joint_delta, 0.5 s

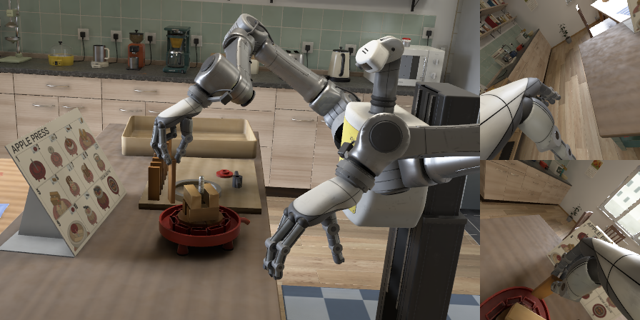R joints 123 35 -94 109 80 -63 90, 594 125 232, 2 0 -100, 96 29 2, 6, tips 17 39 134, 27 61 136, 6 62 135, -11 46 60. L joints 75 146 -74 138 94 -51 38, 342 576 211, 0 0 -100, -94 -34 0, 104, tips 9 10 133, 25 -112 135, 6 -113 135, -11 -113 131. Torso joints 575. Camera 507 1340 625, -6 -95 -31, -100 4 6

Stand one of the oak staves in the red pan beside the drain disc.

R500500490506491512510494t502522492i497487495m500491496r500499501
